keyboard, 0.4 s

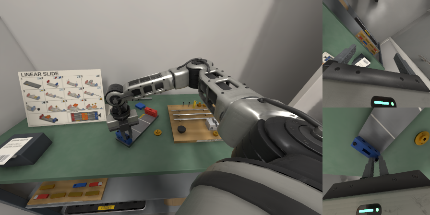R -150 386 315, 0 100 0, 93 0 38, 15. L -451 147 12, 0 100 0, -73 0 -68, 110. Base. Head -43 36. Camera 448, 0 59 81, 100 0 0

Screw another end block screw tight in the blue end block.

R> q50
